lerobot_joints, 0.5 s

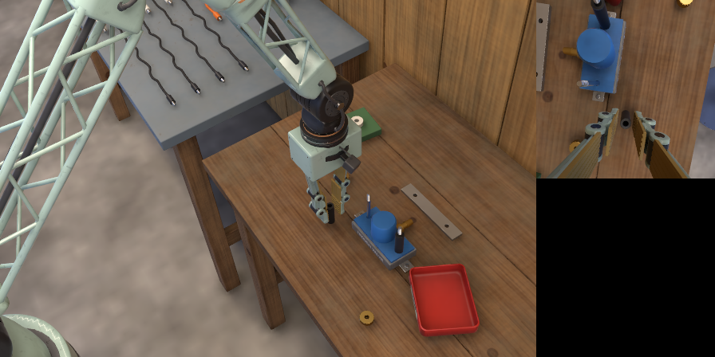R joints -5 41 114 0 25 -86, 730 59 50, 0 0 -100, -100 -1 0, 29. Torso joints 161. Camera 313 -652 1140, 24 60 -76, 86 -50 -12
{"j1.pos": -4.8, "j2.pos": 41.5, "j3.pos": 113.5, "j4.pos": 0.0, "j5.pos": 25.2, "j6.pos": -86.0, "grip.pos": 16, "t1.pos": 161.0}

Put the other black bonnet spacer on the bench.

{"j1.pos": -4.8, "j2.pos": 39.7, "j3.pos": 113.3, "j4.pos": 0.0, "j5.pos": 27.3, "j6.pos": -86.0, "grip.pos": 18, "t1.pos": 161.1}
